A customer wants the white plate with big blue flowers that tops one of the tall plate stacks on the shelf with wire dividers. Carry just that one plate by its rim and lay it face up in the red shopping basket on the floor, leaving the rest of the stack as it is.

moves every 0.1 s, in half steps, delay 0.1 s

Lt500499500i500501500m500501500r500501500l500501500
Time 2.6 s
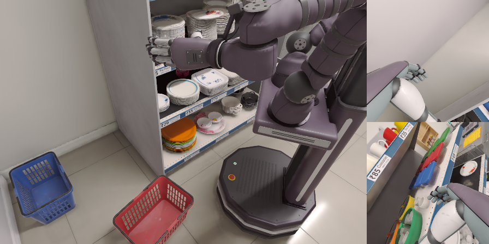C542 R581539587409503541540525588114t515476637i521609641m504609641r487610636l472611618e702556513 L495563402471517594595495530114t515524637i521391641m504391641r487390636l472389618e614533397

L493498514497500497500t500489502i500512500m500512500r500512500l501510503
L483498531492502490500t500488502l500512502
L466496564485502480500t500484501i500511500m500512500r500512500l500514501
R499500503 L452494596478500473500t500486500i500512500m500512500r500512500l500511500
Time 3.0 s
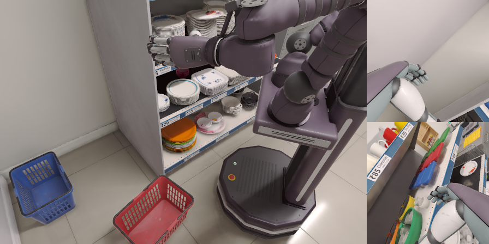C542 R581539587409503541540525588114t515476637i521609641m504609641r487610636l472611618e702556512 L494563404472520594595493530096t515513639i521402641m504402640r487401636l472401621e614533397

L444492625472496470500t500488500i500512500m500512500r500512500l500512500
L449492641468490475500t500488500i500512500m500512500r500512500l500512500
L463494650470484485500t500489500i500512500m500512500r500512500l500511500
L483496655470478495500t500499500i500501500m500500499r500505500l500503500
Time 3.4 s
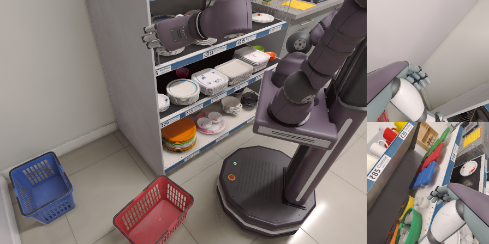C542 R581539587409503541540525588114t515476637i521609641m504609641r487610636l472611618e702556513 L485563425474540588592482535060t515494640i521419641m504419641r487419636l472419621e613531402

L504502654476474510500t500494500i500503499m500501499r500504500l500501500
L526510654480472524500t500501500i500505500m500505500r500504500l500502500
L543520644486474534500t500499500i500505500m500504501
L556530633494476542500t500499500i500503501m500504501r500502500
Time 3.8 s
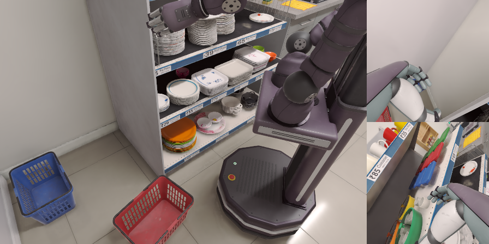C542 R581539587409503541540525588114t515476637i521609641m504609641r487610636l472611618e702556512 L487564449458547578587495549054t515493640i521424641m504423640r488425636l473421621e623530415

L560540616503480544500t500493500i500503500m500501500
L560546601514484544500t501484498i500509498m500504498
L551552585525490539500t500498499i500503499m500502499
L541558576536496528500t500506500i500497500m500500501
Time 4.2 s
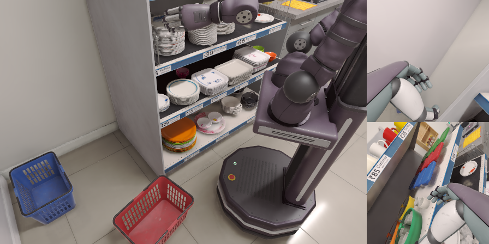C542 R582539587409503541540525588114t515476637i521609641m504609641r487610636l472611618e702556513 L495570467442531575581512558038t516481639i521431639m504426639r488425636l473422621e633532423

L527562569543502514500m500499501
L515562565548506501500i500497501
L503560564548508491500
L495558565548508480500
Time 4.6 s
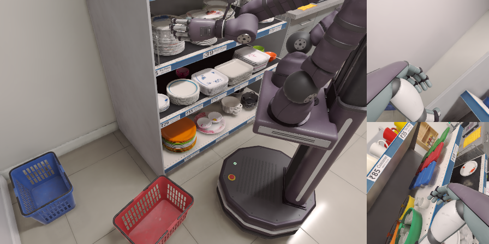C542 R581539587409503541540525588114t515476637i521609641m504609641r487610636l472611618e702556513 L498579478442509581581502558050t515490639i521426641m504425640r488425636l473422621e618530412

L492556568545506472500
L491554571541506468500
L493550572537504463500
L496548573533504460500
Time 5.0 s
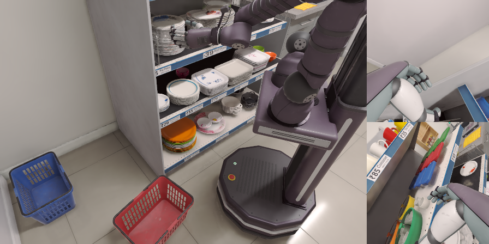C542 R581539587409503541540525588114t515476637i521609641m504609641r487610636l472611618e702556513 L497587489445499584581476553050t515490639i521426641m504425640r488425636l473422621e597531404

L499546574530502457500
L502544577529500455500
L503540579526500452500
L506538582523498451500
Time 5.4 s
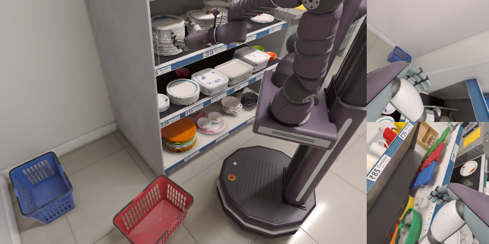C542 R581539587409503541540525588114t515476637i521609641m504609641r487610636l472611618e702556513 L497594501445498583572449547050t515490639i521426641m504425640r488425636l473422621e578536400

L507536584518498451500
L510534585517496452500
L510534585516496450500
L511532589516494450500
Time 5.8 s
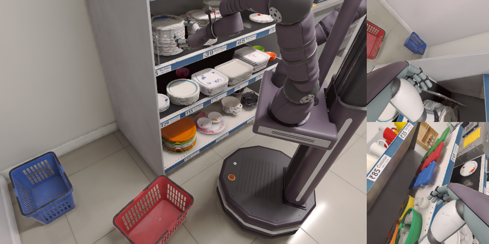C542 R581539587409503541540525588114t515476637i521609641m504609641r487610636l472611618e702556513 L498600514443505582554427542050t515490639i521426641m504425640r488425636l473422621e561543402

L509530589513494449500e402558546
L510530591511492450500e407562557
L511530593509492449500
L512530595507490449500
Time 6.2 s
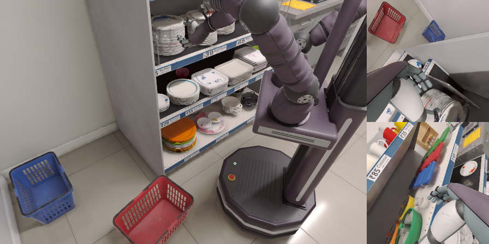C542 R581539587409503541540525588114t515476637i521609641m504609641r487610636l472611618e702556513 L499606529442515580530412538050t515490639i521426641m504425640r488425636l473422621e546552411

L513530599507488449500
L514530600507488449500
L513530603507486449500
L512530601505484450500
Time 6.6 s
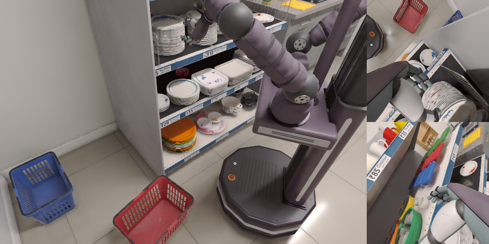C542 R581539587409503541540525588114t515476637i521609641m504609641r487610636l472611618e702556513 L501611545443528577501407536050t515490639i521426641m504425640r488425636l473422621e536562425

L511528593505486455500
L511524578504488464500
L509518553503492475500
hold
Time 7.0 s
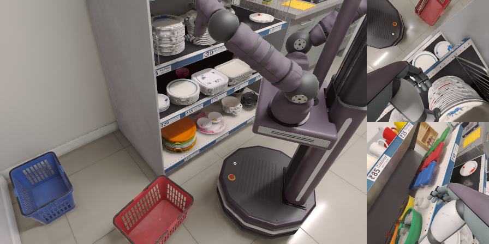C542 R581539588409503541540525588114t515476637i521609641m504609641r487610636l472611618e702556513 L503616558445539573478408533050t515490639i521426641m504425640r488425636l473422621e532570439

hold
L503498501
hold
hold
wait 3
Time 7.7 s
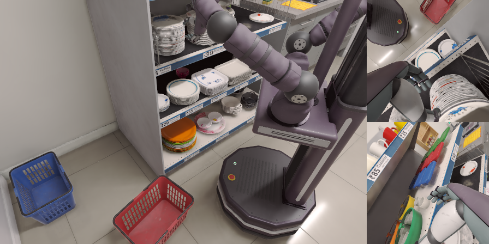C542 R581539588409503541540525588114t515476637i521609641m504609641r487610636l472611618e702556513 L503617559445541573476409533050t515490639i521426641m504425640r488425636l473422621e532571441

L500496496
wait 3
L498498501
L473506518499498498500
L445514538
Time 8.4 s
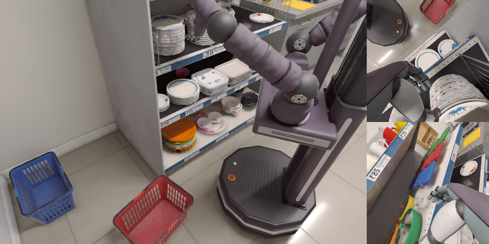C542 R581539587409503541540525588114t515476637i521609641m504609641r487610636l472611618e702556513 L502616560445541573476409533050t515490639i521426641m504425640r488425636l473422621e532571441

L432522555
L439526560
L457526548
L475526532
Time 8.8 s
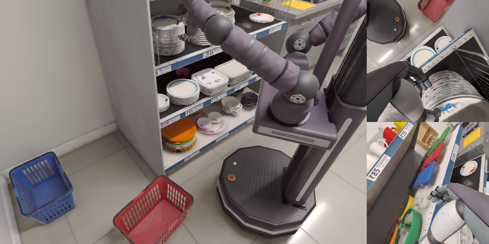C542 R581539588409503541540525588114t515476637i521609641m504609641r487610636l472611618e702556513 L492621569445542572475409533050t515490639i521426641m504425640r488425636l473422621e531578452

L487526516503500501500
L495524504
L504518494
L511510485
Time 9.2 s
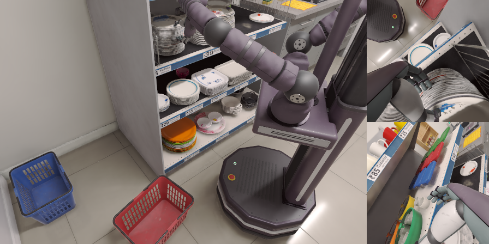C542 R581539588409503541540525588114t515476637i521609641m504609641r487610636l472611618e702556513 L490624571445541573475409532050t515491639i521426641m504425640r488425636l473422621e531580454

L515504479
L516500476t499500500i500505500m500505500r500505500l500505500
L513486479
L509472485t500496500i500501500m500499500r500505500l500505500
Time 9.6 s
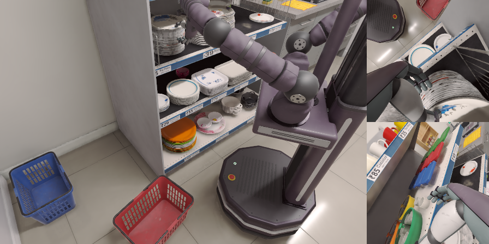C542 R581539588409503541540525588114t515476637i521609641m504609641r487610636l472611618e702557513 L493625568445540573475409532049t515493640i521430641m504429640r488429636l473426621e530579450

L505460487t501487499i500503499m500499500l500503500e501490493
L504456488t501476497i499510497m500504499r500503500l500504500
L502466490t502473495i499514496m500508498
L500478494t501478495i500513497m500509498r500505500l500505500
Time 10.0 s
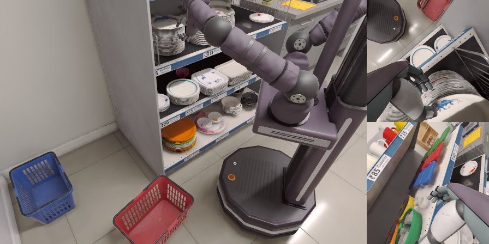C542 R581539588409503541540525588114t515476637i521609641m504609641r487610636l472611618e702556513 L493619566445541573475409532020t516471637i520439638m504433639r488432636l473430621e530577449

Lt501485495i500510498m500510498r500508500l500508500
L501496497t500493498m500508499r500509500l500508500
Lt500495499i500503500
Li500502500r500502500
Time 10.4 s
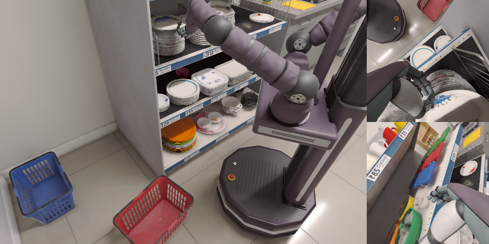C542 R581539588409503541540525588114t515476637i521609641m504609641r487610636l472611618e702556513 L493617566445541573475409532001t516461635i520448636m504443638r488442636l473439621e530577449

Lt500500501i500499501m500499501
L497504499501500502500t499515505i501494503m500498503r500498500l500499500
L494508500502500504500t499513505i501497504m500501503r500505500l500505500
L494508502t499508502m500503501
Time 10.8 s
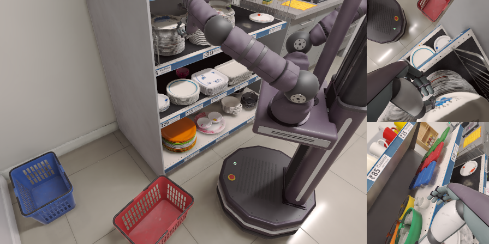C542 R581539588409503541540525588114t515476637i521609641m504609641r487610636l472611618e702556513 L493618566445540573476408532014t515472640i521444640m504442640r488442636l473440621e530577449

Li500503501m500505500r500505500l500506500
Li500506500m500505500r500505500l500506500
Li500506500m500505500r500505500l500506500
L501498497i500506500m500505500r500505500l500505500
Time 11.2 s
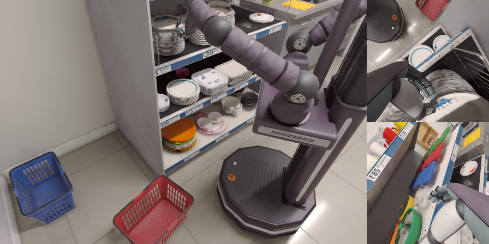C542 R581539588409503541540525588114t515476637i521609641m504609641r487610636l472611618e702556513 L492619567444539573476408531010t515474639i521450641m504448641r487450636l472449621e530577449

Li500505500m500505500r500504500
Lt500499500i500501499m500500499r500504500l500503500
Lt500494499i499502498m500499499
Lt500493498m500499499
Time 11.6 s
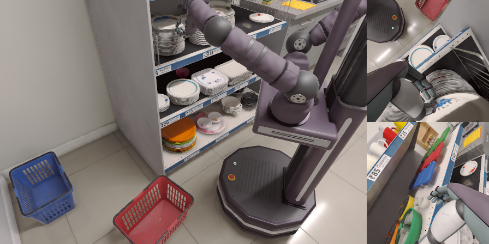C542 R581539588409503541540525588114t515476637i521609641m504609641r487610636l472611618e702556513 L492619567444539573476408531006t515474639i521454640m504451640r487455636l472452621e530577449

Lt501493499i499502499m500501500r500502500l500502500
Li500502500
Lm500501500
Lt500495499i500502500m500502500
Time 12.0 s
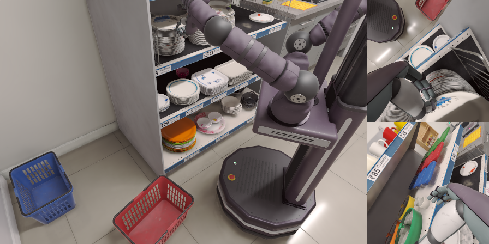C542 R581539588409503541540525588114t515476637i521609641m504609641r487610636l472611618e702556513 L492619567444539573476408531001t515470639i520456639m504452640r487457636l472455621e530577449

L501498497r500501500
L502492495t500495499
L505482491t500494499i500502500m500501500
L511476485503502503500
L515472479506502504500m500501500
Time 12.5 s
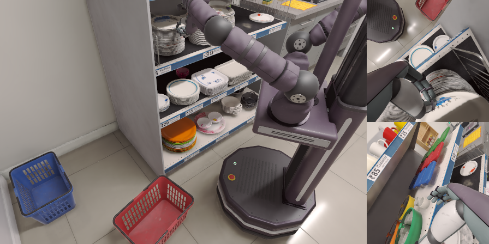C542 R581539588409503541540525588114t515476637i521609641m504609641r487610636l472611618e702556513 L492617566444539573476408531000t515467639i521457640m504454640r487458636l472455621e530576448

L521474472509500507500t501495499m500502500r500496500l500496500
L525482466509500507500t501494499i499503498
L528490464510500509500t501493498m500502499
L528500464509500507500t501492498i499504498
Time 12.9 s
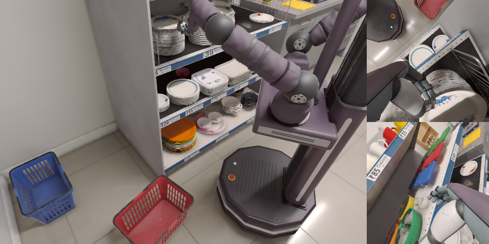C542 R581539588409503541540525588114t515476637i521609641m504609641r487610636l472611618e702556513 L495614562443534575480406527000t515466639i521456640m504456640r487455636l472451621e531572440

L521502474t501491497i500505497m500502499
hold
Lt501500500i500501499m500499501
Lm500499501
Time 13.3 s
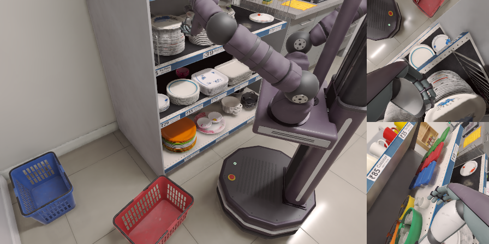C542 R581539587409503541540525588114t515476637i521609641m504609641r487610636l472611618e702556513 L498614559443530576482405524000t515464638i521455640m504456639r487454636l472451621e531570436

Lt500501500
L501500502497500499500i500501500m500499500r500499500
L496502512488500492500t500504501i500495501m500493501r500493500l500494500
L490506524481500486500t500511501i501486501m500484501r500488500l500490500
L479510537483500485500t500514501i500482500m500488499r500483500l500486500
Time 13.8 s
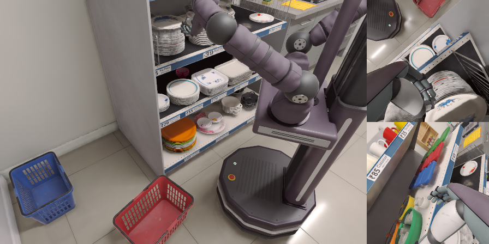C542 R581539587409503541540525588114t515476637i521609641m504609641r487610636l472611618e702556513 L498614559443532576481405526000t515467639i521454640m504453640r487452636l472449621e531571437

L471514545t500511500i500486500m500487500
L469518545r500492500l500492500
L473522539l500495500
L480524526
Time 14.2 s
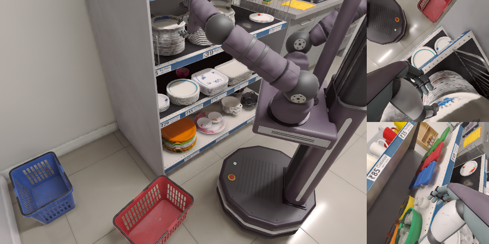C542 R581539588409503541540525588114t515476637i521609641m504609641r487610636l472611618e702556513 L494617566445541573475409533031t515481640i521435641m504435641r487434636l472434621e531576450

L488524514
L496526506
L500524500
L504516494
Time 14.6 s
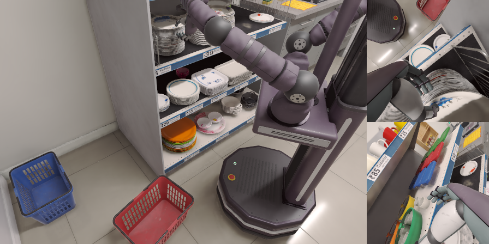C542 R581539588409503541540525588114t515476637i521609641m504609641r487610636l472611618e702556513 L492621569445541573475409533032t515482640i521435641m504435641r487434636l472432621e530579452

L506508489
L508502488t501498500
L508496488t501495500i500502500m500501500r500507500l500506500
L508482488t501491499i500504499m500502499
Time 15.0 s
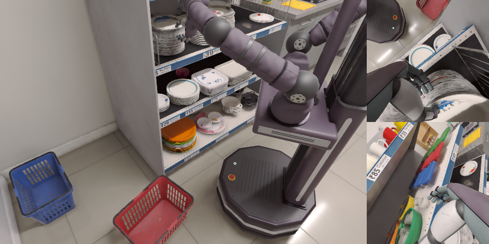C542 R581539588409503541540525588114t515476637i521609641m504609641r487610636l472611618e702556513 L492623568445541573475409532035t515485640i521435641m504435641r487434636l472432621e530578450

L506470489t501488498i499505498m500503499
L507466482t501486497i499506498m500503499
L509470479t500490498
L507480482t500492498i500504499m500504499r500503500l500503500
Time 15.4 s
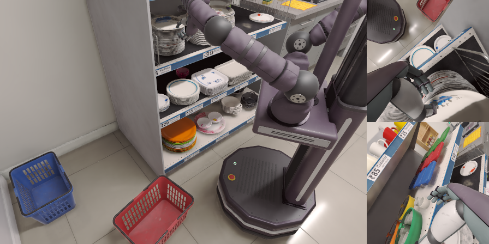C542 R581539588409503541540525588114t515476637i521609641m504609641r487610636l472611618e702556513 L493619567445541573475409533017t516472638i520442639m504438640r487441636l472438621e531576448

Lt500494499i500504499l500504500
Lt500495500i500504500m500504500r500504500l500504500
Lt500496500
Lt499508502i501496502m500500501r500500499l500500499
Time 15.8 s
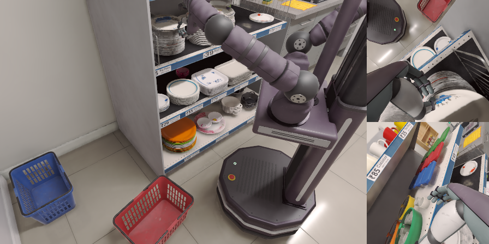C542 R581539588409503541540525588114t515476637i521609641m504609641r487610636l472611618e702556513 L494618565445541573475409533007t516466637i520447638m504442639r487444636l472442621e531575447

Lt499510502i501495502m500499501r500496500l500496500
Lt499513502i500493502m500496501r500493500l500493500
Lt500506501r500495500l500495500
Lt500501500
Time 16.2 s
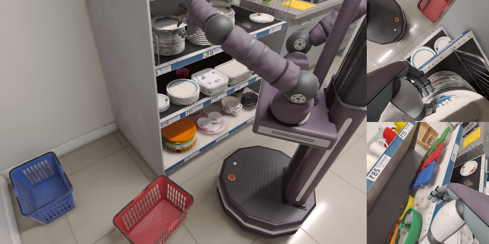C542 R581539588409503541540525588114t515476637i521609641m504609641r487610636l472611618e702556513 L494618565445541573475409533020t515476639i521441640m504441640r487441636l472438621e531575447

hold
L500496500
L493492509503500503500
L487488516
L483488522503500503500
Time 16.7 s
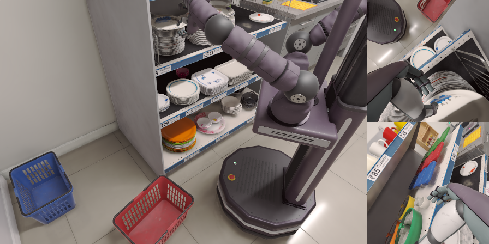C542 R581539588409503541540525588114t515476637i521609641m504609641r487610636l472611618e702556513 L493617566445540573476408532024t515477640i521439641m504439641r487438636l472436621e531576448

L484492520
L487496516
L492498508
L501506497
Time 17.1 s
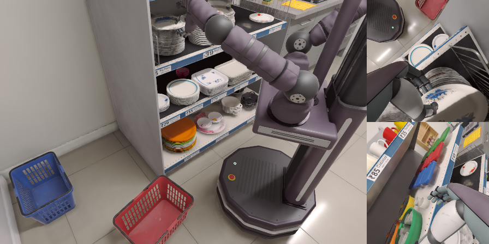C542 R581539588409503541540525588114t515476637i521609641m504609641r487610636l472611618e702556513 L491616569445539573476408531024t515477640i521439641m504439641r487438636l472436621e531577451

L508512488
L510512487
L507506491
hold
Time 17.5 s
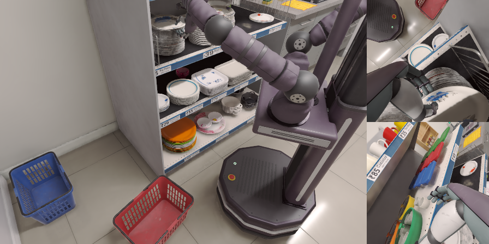C542 R581539588409503541540525588114t515476637i521609641m504609641r487610636l472611618e702556513 L492618568445539574477408531024t515477640i521439641m504439641r487438636l472436621e531577450

hold
Lt500497500i500503500m500503500r500502500l500502500
Lt500495500i500506500m500505500r500505500l500505500
Lt500495500i500506500m500505500
